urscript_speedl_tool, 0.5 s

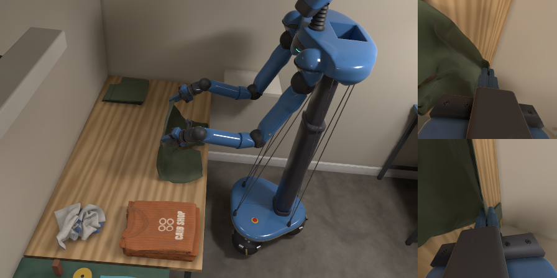R -96 1231 1717, -81 58 3, -58 -81 2, 7. L -107 1233 1369, -75 55 37, -59 -81 2, 3. Base. Camera 1479, 7 66 75, 100 -10 0

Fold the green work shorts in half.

speedl(in_tool([0.000, 0.018, -0.014, 0.00, 0.00, 0.00]), a=5) # right
rq_move(241) # right
speedl(in_tool([-0.005, 0.018, -0.012, 0.00, 0.00, 0.00]), a=5) # left
rq_move(242) # left
set_base([0.000, 0.000, 0.000])
